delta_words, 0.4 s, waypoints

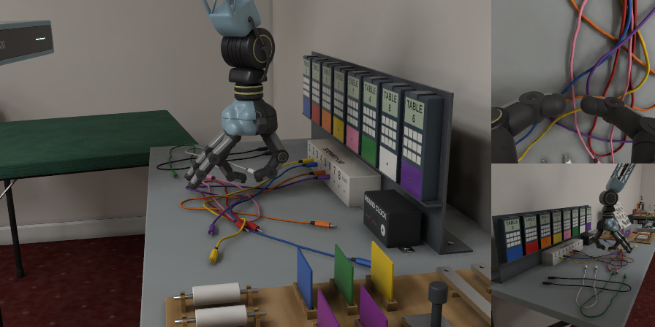R 1 364 1174, 0 100 0, -98 0 -21, 16, tips 0 -20 158, 30 124 157, 0 19 160, -30 125 156. Base. Camera 411, -1 27 96, 100 3 0

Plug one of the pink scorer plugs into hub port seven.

R left 3 up 17 away 12 cw 36 tipleft 1 close 1t500500500i500500501m500500500r500499500 B500500500
